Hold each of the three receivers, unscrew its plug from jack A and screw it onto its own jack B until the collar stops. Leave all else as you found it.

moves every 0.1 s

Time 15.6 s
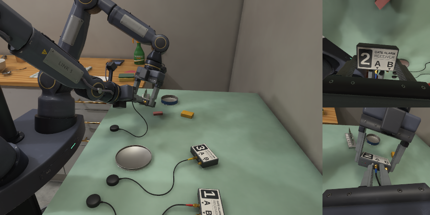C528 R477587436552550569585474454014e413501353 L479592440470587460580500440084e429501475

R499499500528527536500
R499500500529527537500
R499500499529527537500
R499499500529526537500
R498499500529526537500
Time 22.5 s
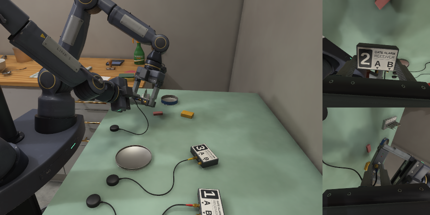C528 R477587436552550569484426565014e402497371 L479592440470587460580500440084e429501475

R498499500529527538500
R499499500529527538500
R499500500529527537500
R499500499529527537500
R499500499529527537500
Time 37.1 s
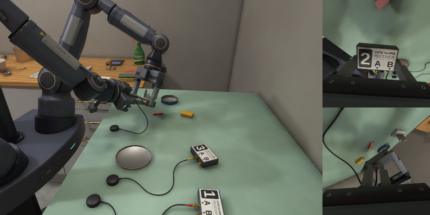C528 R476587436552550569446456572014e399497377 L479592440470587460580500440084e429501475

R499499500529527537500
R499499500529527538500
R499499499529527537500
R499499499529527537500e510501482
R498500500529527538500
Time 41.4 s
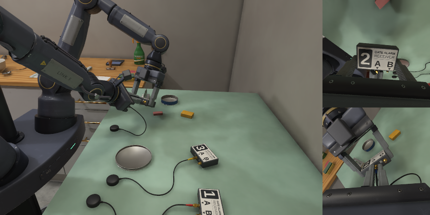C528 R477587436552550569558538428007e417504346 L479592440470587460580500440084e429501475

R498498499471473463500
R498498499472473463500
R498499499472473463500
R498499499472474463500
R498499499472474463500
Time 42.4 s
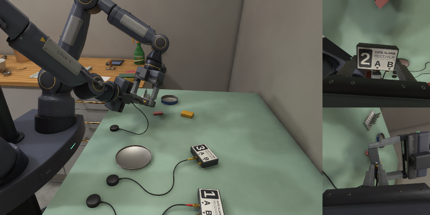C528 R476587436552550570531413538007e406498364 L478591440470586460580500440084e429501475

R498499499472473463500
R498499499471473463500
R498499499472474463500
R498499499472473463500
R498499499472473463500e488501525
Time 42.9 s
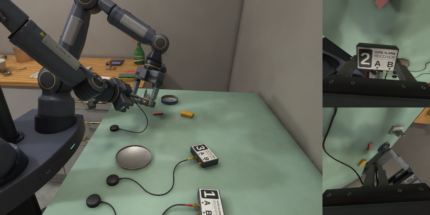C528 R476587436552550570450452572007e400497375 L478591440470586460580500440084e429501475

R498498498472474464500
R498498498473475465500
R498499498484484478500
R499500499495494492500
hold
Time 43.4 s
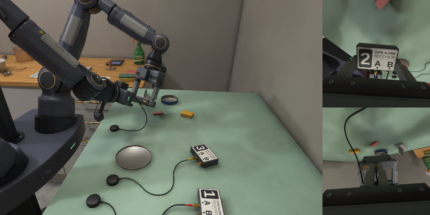C528 R476587435551550570420500560007e395498384 L479592440470587460580500440084e429501475

hold
R499497498500501500500
R499497496
R502497494
R505498492
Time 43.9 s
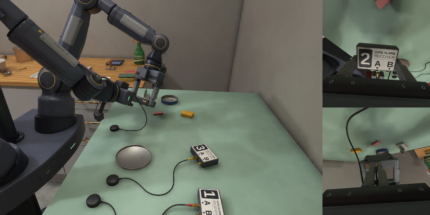C528 R477586434552550569420500560007e395498383 L479592440470587460580500440084e429501475

R505499494
R503500496
R501500498
hold
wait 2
R502499497
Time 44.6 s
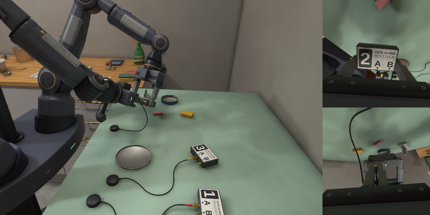C528 R479586433552550569420500560007e397498382 L479592440470587460580500440084e429501475

R505499495
R506500495
R504500497
R501500499
R500500501
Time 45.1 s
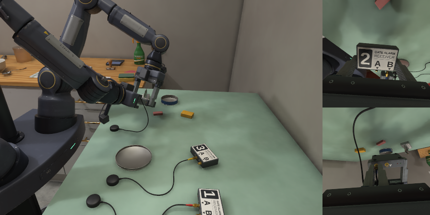C528 R481586431552550569420500560007e399498382 L479592440470587460580500440084e429501475

hold
R500500501
R500500501
R500501501
R500500501
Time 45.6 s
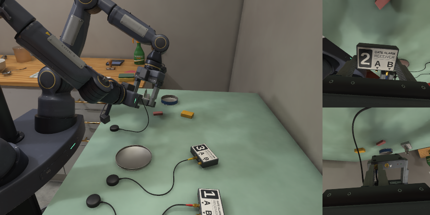C528 R482587432552550569420500560007e400499382 L479591440470587460580500440084e429501475

R500500501
hold
hold
R499500500512511515500
R499500500524522530500e507498486
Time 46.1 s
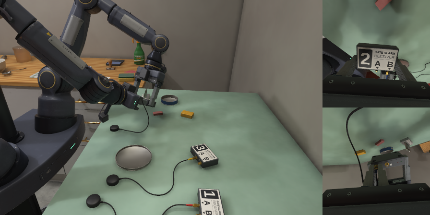C528 R482587432552550569424489565007e400499381 L479592440470587460580500440084e429501475

R500499500528527536500
R499499500528527537500
R499499500529527537500
R499500500529527537500
R499500500528527537500
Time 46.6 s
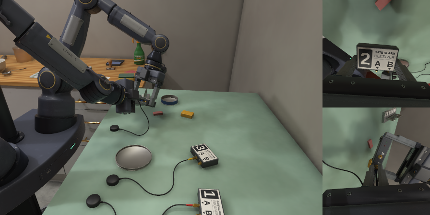C528 R482587432552550569502418558007e405498370 L479592440470587460580500440084e429501475

R500499500528527537500
R500499500528527536500
R499500500529527537500
R499500500529527538500e510504481
R499500500528527537500
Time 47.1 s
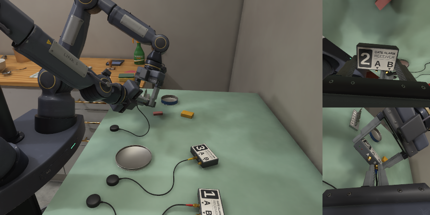C528 R482587432552551569573432496007e410499359 L479592440470587460580500440084e429501475

R499499500529528537500
R499499500529528538500
R499499500529527538500
R499499499529526536500
R499499499529527537500
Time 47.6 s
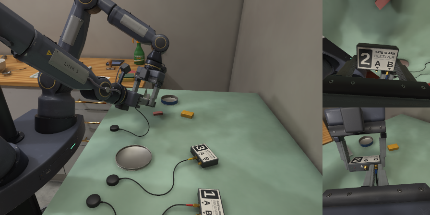C528 R482587432552550569576509436007e415503348 L479592440470587460580500440084e429501475

R499499499529527537500
R498499499528527536500
R498499499529528537500
R498499499528526536500
R499499499529527537500
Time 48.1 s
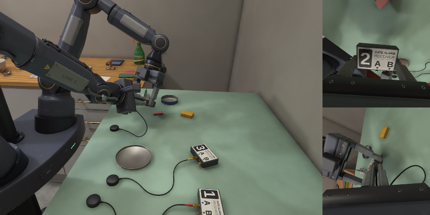C528 R482587432552550569517573434007e419507341 L478591440470587460580500440084e429501475

R499499499528526536500
R498499499529527537500
R498498499529527537500
R498498499526525534500
R499499500516515520500
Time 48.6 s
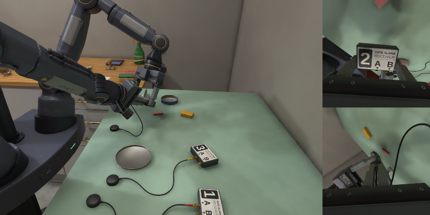C528 R482587432552550569439579488007e423511335 L478591440470586460580500440084e429501475

R499499500506505507500
hold
hold
R498498499500500500510
R498499499500500500507
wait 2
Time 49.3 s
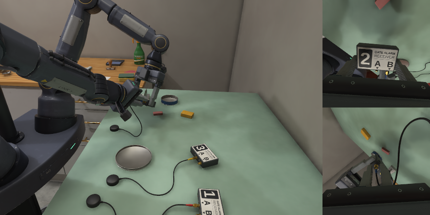C528 R482587432552550570434575495017e423511334 L479592440470587460580500440084e429501475

R499499499498498497500
R499499500488489484500
R499499500478479471500
R499499500473474464500
R499500499472473463500
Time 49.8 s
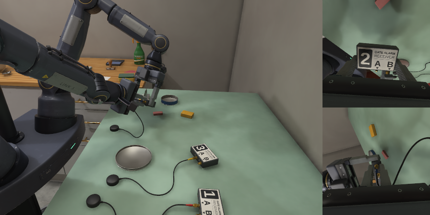C528 R482586432552550570470587461014e422509337 L479592440470587460580500440084e429501475

R498500500471473463500
R499499500471473462500
R499499500472473463500
R499500499472474464500
R499499500472474464500e491491517
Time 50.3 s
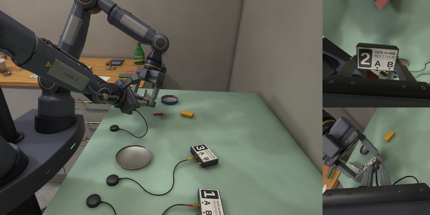C528 R482587432551550570552546428014e418505343 L479592440470587460580500440084e429501475

R499499500472473463500
R499499500472473463500
R499500499472474463500
R499499500472474463500
R499500500472474463500
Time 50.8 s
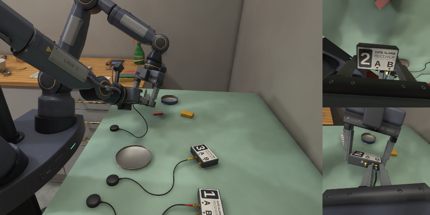C528 R482587432552550569586471457014e413501352 L479592440470587460580500440084e429501475

R499500499471473463500
R499500499471473463500
R499499500471473462500
R499499500472473463500
R499499500471473462500e490497524
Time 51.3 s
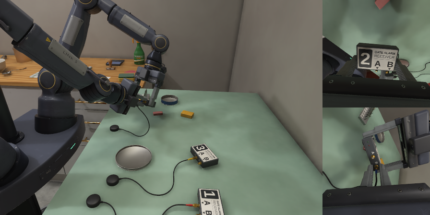C528 R482587432552550569539414533014e408499363 L479592440470587460580500440084e429501475

R499499499472474463500
R498499500472473463500
R499500499472473463500
R499499499471473462500
R499499499472473462500e491502525
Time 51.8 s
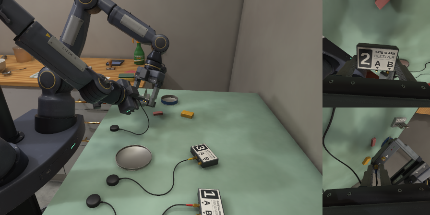C528 R482587432552550569457445572014e403498375 L479592440470587460580500440084e429501475

R499499500472473463500
R499499500473475465500
R499499499483484478500
hold
hold
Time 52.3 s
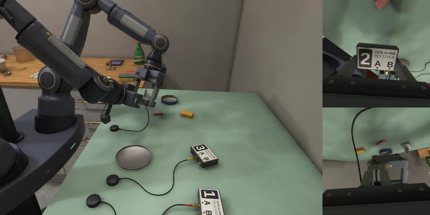C528 R482587432552550569420500560014e400499383 L479592440470587460580500440084e429501475

hold
R499499500500500500485
hold
hold
hold
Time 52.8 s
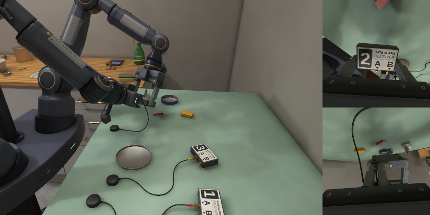C528 R482587432552550569420500560007e400499383 L479592440470587460580500440084e429501475

R498500499502502502500
R498500499512511515500
R499499499523521529500
R499499499528527536500
R499499499528527537500e507498481
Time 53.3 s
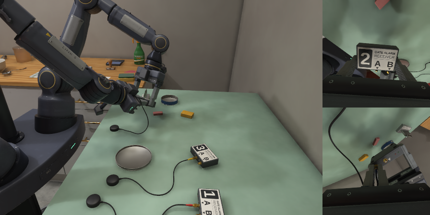C528 R482587432552550569453449572007e402498377 L479592440470587460580500440084e429501475

R498500499528527537500
R498500499528527537500
R498499499529527537500
R499499499529527537500
R499499500529527537500
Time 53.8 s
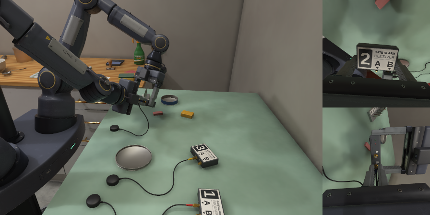C528 R482587432552550569535414536007e407498366 L479592440470587460580500440084e429501475

R498499500529527538500
R498499500528527537500
R498499500528527536500
R498499500529527537500
R499499500530527538500
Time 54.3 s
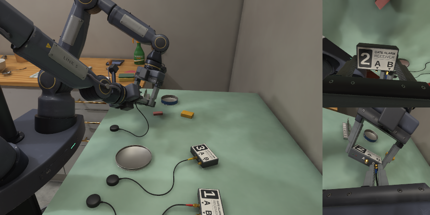C528 R482587432552551569583450474007e412500355 L479591440470587460580500440084e429501475

R499499500529527537500
R498499500529527537500
R498499500529527537500
R499499500529527537500
R499499500528526536500
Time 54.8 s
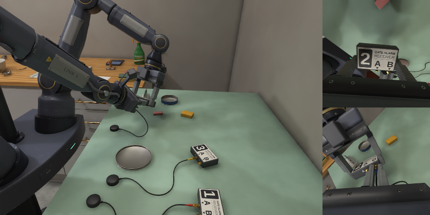C528 R482587432552551569561534429007e417504345 L479591440470587460580500440084e429501475

R499499500529527536500
R499499499529527537500
R499499500529527537500
R499499499528526536500
R499499500528527537500
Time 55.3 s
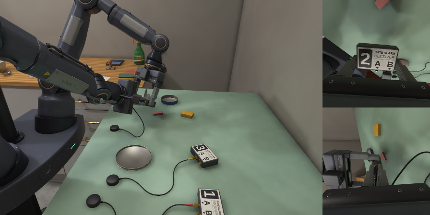C528 R482587432551550570475586456007e421509338 L479591440470587460580500440084e429501475

R499499499528527537500e505506493
R499499500527526534500
R499500499517516521500
R499500499506506508500
hold
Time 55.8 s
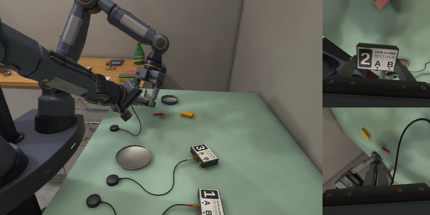C528 R482587432552550569434575496007e423511335 L479592440470587460580500440084e429501475

hold
R499499500500500499510
R499499499500500499507
hold
hold
R499499500498498498500
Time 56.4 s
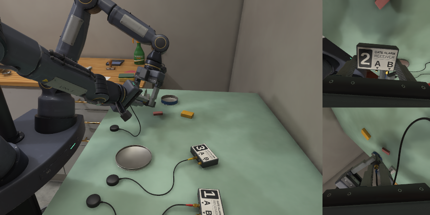C528 R482587432552550569434575496014e423511335 L479592440470587460580500440084e429501475

R499499500488489485500
R499499500478478471500
R498500500473474464500
R499500499471473463500
R498499500471473462500
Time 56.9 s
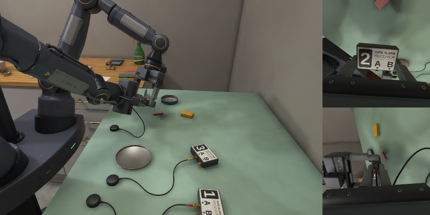C528 R482587432551550570487585448014e421508339 L479592440470587460580500440084e429501475

R499499500472473463500
R499499500471473463500
R499499499471473463500
R498499499472473463500
R499500499472473463500
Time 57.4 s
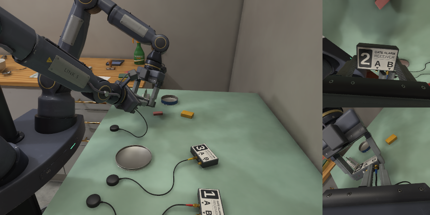C528 R482587432551550570564531430014e418504345 L479592440470587460580500440084e429501475

R499499500471473462500
R499499500472474463500e489491522
R498499499472474464500
R499499499471473463500
R499499499472473463500
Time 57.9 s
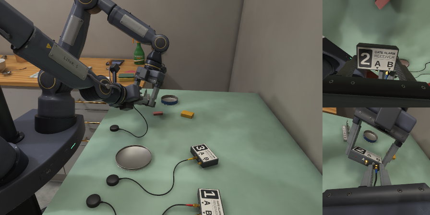C528 R482587432552551569582448477014e412500355 L479592440470587460580500440084e429501475

R499500500472473463500
R499500500472474463500
R499499500472473463500
R499499499471473463500e489498524
R499499499472473463500
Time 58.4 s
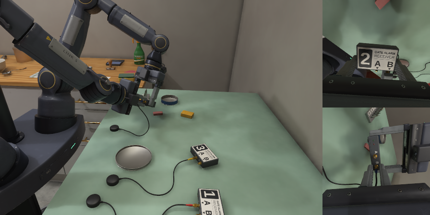C528 R482587432552551569524414545014e406498367 L479592440470587460580500440084e429501475

R498499500472473463500
R499500499472473462500
R499499499472474463500
R499499499472473463500
R499499500472473462500e492503525
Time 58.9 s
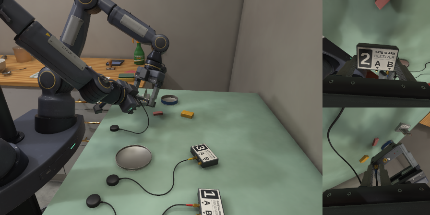C528 R482587432552550569443460572014e402498378 L479592440470587460580500440084e429501475

R499499500474475465500
R499499500483484478500
R499499499493494491500
hold
hold
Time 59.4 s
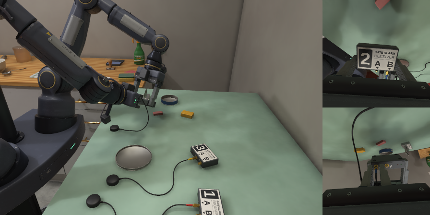C528 R482587432552550569420501560014e399499384 L479592440470587460580500440084e429501475

R499500499501500500485
hold
hold
hold
R499499499502502503500
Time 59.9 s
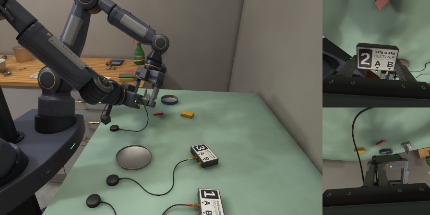C528 R482587432552550569420500560007e400500384 L479592440470587460580500440084e429501475

R499499499512511516500
R499499499522521529500
R499499499527526536500
R499499499529528538500
R499499499529528537500e507499482
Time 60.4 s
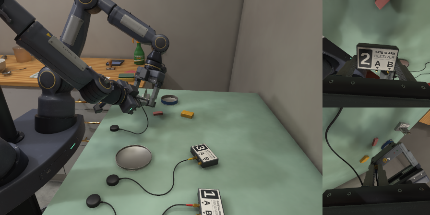C528 R482587432552550569460443571007e403498375 L479592440470587460580500440084e429501475

R499499499529528537500
R499499499528527537500
R499499499528527537500
R499500499529528538500
R499500499529527537500
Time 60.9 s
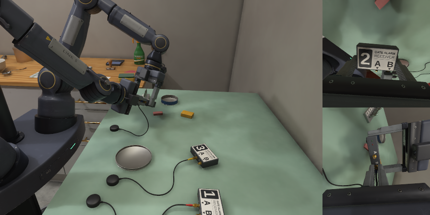C528 R482587432552550569543415530007e408498364 L479592440470587460580500440084e429501475

R499500499528527537500
R499499499528527537500
R498499499529527537500e509505482
R498500499528527536500
R499500500528527537500
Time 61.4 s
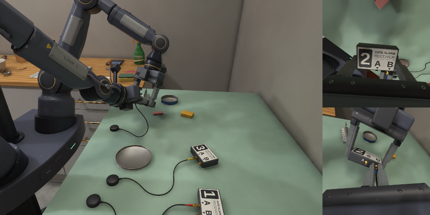C528 R482587432552550569585466461007e413501354 L479592440470587460580500440084e429501475

R499500499529527537500
R499500499528526536500
R498500500528527537500
R498499500529527537500
R498499500529527537500
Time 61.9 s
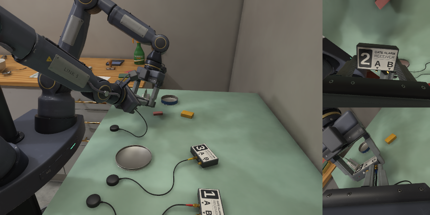C528 R482587432552550569548549428007e418505344 L479592440470587460580500440084e429501475

R499499500528526537500
R499499500528526537500
R498500500528527536500
R498500500529527536500
R498499500529527537500
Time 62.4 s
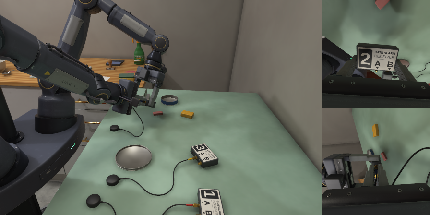C528 R482587432552550569475586456007e422509338 L479592440470587460580500440084e429501475

R499499499527525535500
R499499500517515522500
R499499500505505507500
hold
hold
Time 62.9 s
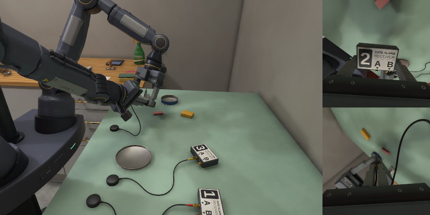C528 R482587432552550569434575495007e423511335 L479591440470587460580500440084e429501475

R498499500500500499510
R499499500500500500507
hold
hold
R499499499498498497500
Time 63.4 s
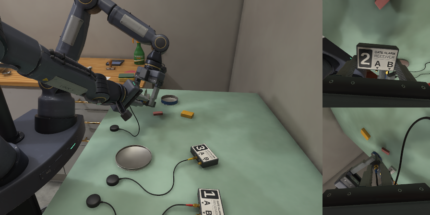C528 R482587433552550569434575495017e423511336 L479591440470587460580500440084e429501475

R499499499489489484500
R499500499478479470500
R499500499472473464500
R498499500471472463500
R499499500471473463500
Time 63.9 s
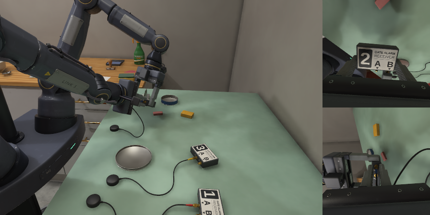C528 R482587432551550570487585448014e421508339 L479592440470587460580500440084e429501475

R499499499472474463500
R499499499471473462500e493491514
R499500499471473463500
R499499500472473463500
R499499500472473463500e491492517
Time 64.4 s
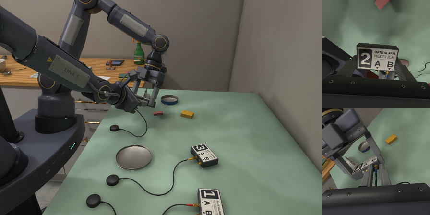C528 R482587432552550569565530430014e417504346 L479592440470587460580500440084e429501475

R498499500472473464500
R499499500472473463500
R499499499472474463500
R499499499472474463500
R499499499472474463500
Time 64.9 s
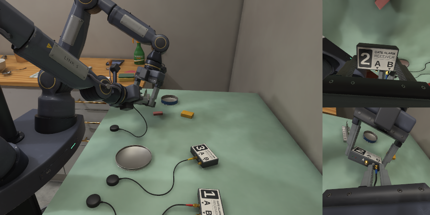C528 R482587432552550569584456469014e412500356 L479592440470587460580500440084e429501475

R499500499471473462500
R498500500471473463500
R499499500472473464500
R499499500472473463500e490498524
R499499499472473463500
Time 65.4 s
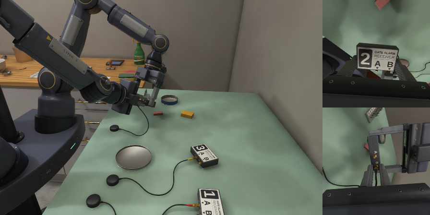C528 R482587432552550569524414545014e407498367 L479592440470587460580500440084e429501475

R498499500471473462500
R499499499472474463500
R499500499472473462500
R499500499472473462500
R499499500472473463500e491504525
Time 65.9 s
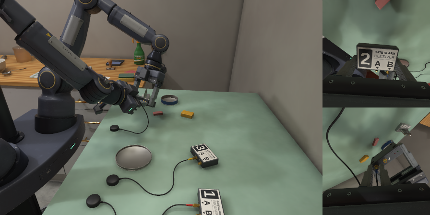C528 R482587432552550569443460572014e402499379 L479592440470587460580500440084e429501475

R499499500473475466500
R499499499483484478500
R499499499494494491500
hold
hold
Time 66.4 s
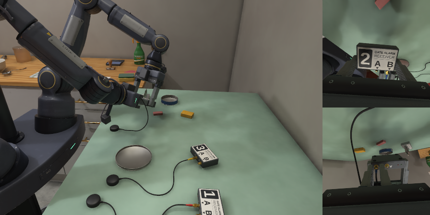C528 R482587432552550569420501560014e399500385 L479592440470587460580500440084e429501475

R499500499500500501485
hold
R499499499
hold
hold
